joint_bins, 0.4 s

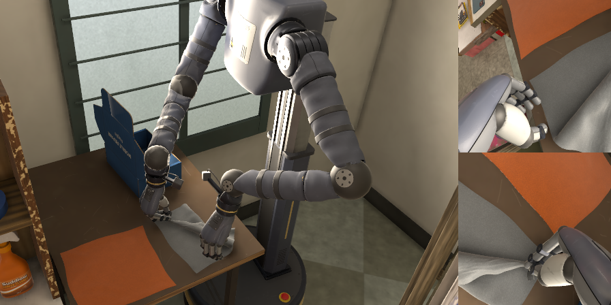R joints 28 -6 -62 62 21 -75 41, 388 108 27, -50 -9 -86, 81 28 -51, 0, tips 13 47 123, 22 48 125, 3 50 126, -13 47 122, -28 49 109. L joints -1 60 -50 117 16 -65 79, 298 297 59, -31 -6 -95, -89 -32 31, 32, tips 14 -23 124, 22 -71 126, 4 -70 125, -13 -69 122, -27 -72 109. Torso joints 889. Base. Camera 711 1093 1086, -37 -70 -61, -90 42 7

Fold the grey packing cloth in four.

128 128 128 128 128 128 128 0 128 128 128 128 128 128 128 128 128 128 128 128 128 128 128 103 102 121 145 61 80 193 80 129 128 129 127 129 128 128 129 128 128 128 128 128 128 128 128 128 128 128
